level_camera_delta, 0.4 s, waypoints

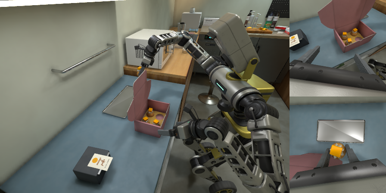R -33 399 829, -41 91 5, 11 -1 99, 47. L 105 476 424, -58 59 56, 79 22 58, 110. Base. Camera 651, -1 58 81, 100 2 0

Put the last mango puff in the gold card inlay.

R572498446500510491498 L500500500 B500500500
